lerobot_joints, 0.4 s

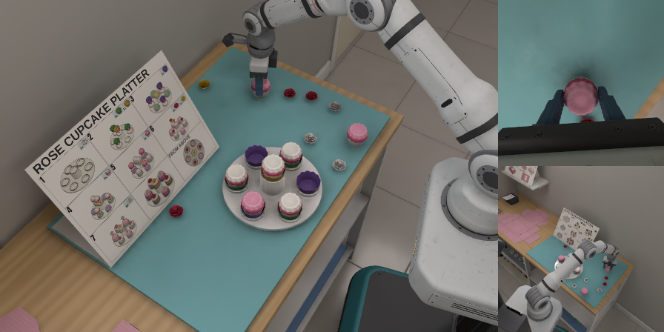R joints 26 56 74 0 50 -38, 654 -288 50, -1 0 -100, 21 -98 0, 50. Torso joints 580. Camera 325 736 1096, 20 -56 -80, -95 -32 -1
{"j1.pos": 25.7, "j2.pos": 56.0, "j3.pos": 73.8, "j4.pos": -0.4, "j5.pos": 50.3, "j6.pos": -37.6, "grip.pos": 46, "t1.pos": 579.8}

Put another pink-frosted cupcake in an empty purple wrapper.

{"j1.pos": 25.7, "j2.pos": 55.9, "j3.pos": 73.8, "j4.pos": -0.4, "j5.pos": 50.5, "j6.pos": -37.5, "grip.pos": 41, "t1.pos": 579.8}
